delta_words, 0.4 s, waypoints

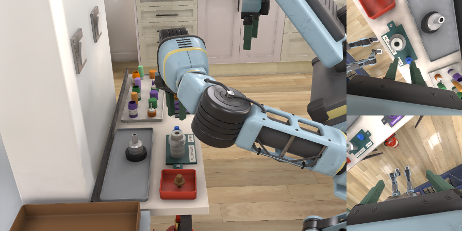R 221 346 1061, 0 100 0, 34 0 94, 110. L -6 504 904, 1 100 -1, -77 2 64, 31. Base. Camera 1477, -2 49 87, 100 3 0

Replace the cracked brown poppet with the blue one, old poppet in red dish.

R right 0 L left 1 down 8 away 33 tipaway 0 B500500500
